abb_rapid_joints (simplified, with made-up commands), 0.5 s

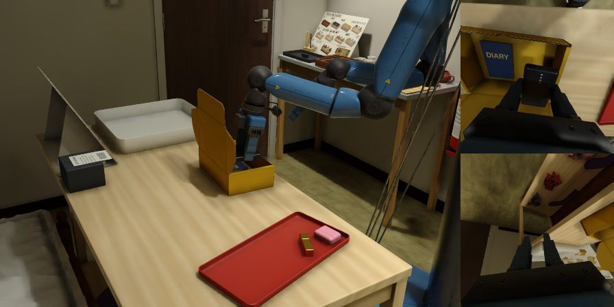R joints -25 -13 112 -16 -65 27, 469 -97 121, 62 1 -78, -1 100 0, 26. L joints 2 11 92 -8 -94 39, 537 258 108, 15 14 -98, -66 75 0, 55. Torso joints 757. Base. Camera 137 1472 663, 31 -86 -40, -94 -34 0
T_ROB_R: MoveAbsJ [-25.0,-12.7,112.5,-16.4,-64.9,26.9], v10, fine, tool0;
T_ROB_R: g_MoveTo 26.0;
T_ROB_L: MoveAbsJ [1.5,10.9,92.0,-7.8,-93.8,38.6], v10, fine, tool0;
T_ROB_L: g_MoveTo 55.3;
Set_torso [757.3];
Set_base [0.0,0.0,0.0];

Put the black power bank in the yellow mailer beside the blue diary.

T_ROB_R: MoveAbsJ [-24.9,-12.8,112.5,-16.3,-64.8,26.8], v10, fine, tool0;
T_ROB_L: MoveAbsJ [-0.8,13.9,72.8,-8.7,-78.5,47.0], v200, fine, tool0;
T_ROB_L: g_MoveTo 45.3;
Set_base [-0.1,0.0,0.0];
